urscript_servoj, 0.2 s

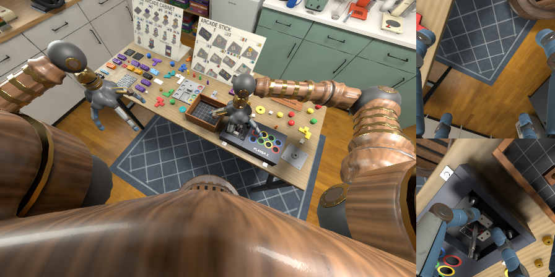R joints 41 75 -103 128 72 -92 111, 474 -87 859, -2 -5 -100, 92 -39 0, 32, tips 0 -26 179, 145 0 159, 0 26 179, -145 0 158. L joints 95 80 -89 136 83 -98 91, 416 456 968, 0 0 -100, -64 -77 0, 195, tips 0 110 179, 110 0 179, 0 -110 179, -110 0 179. Torso joints 300. Base. Camera 84 18 1524, 41 4 -91, 11 -99 1
servoj([0.7186, 1.3149, -1.7903, 2.2272, 1.2548, -1.5991, 1.9436]) # right
rq_move(213) # right
set_thumb([0.000, -0.026, 0.179]) # right
set_index([0.145, 0.000, 0.159]) # right
set_middle([0.000, 0.026, 0.179]) # right
set_ring([-0.145, 0.000, 0.158]) # right
servoj([1.6605, 1.3925, -1.5583, 2.3800, 1.4531, -1.7119, 1.5861]) # left
rq_move(0) # left
set_thumb([0.000, 0.110, 0.179]) # left
set_index([0.110, 0.000, 0.179]) # left
set_middle([0.000, -0.110, 0.179]) # left
set_ring([-0.110, 0.000, 0.179]) # left
set_torso([0.300])
set_base([0.000, 0.000, 0.0000])

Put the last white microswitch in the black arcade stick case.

servoj([0.6835, 1.3306, -1.7440, 2.2094, 1.3022, -1.6299, 1.9510]) # right
rq_move(212) # right
set_thumb([0.000, -0.027, 0.179]) # right
set_index([0.147, 0.000, 0.157]) # right
servoj([1.6605, 1.3922, -1.5587, 2.3786, 1.4529, -1.7116, 1.5847]) # left
set_base([0.000, 0.000, -0.0002])
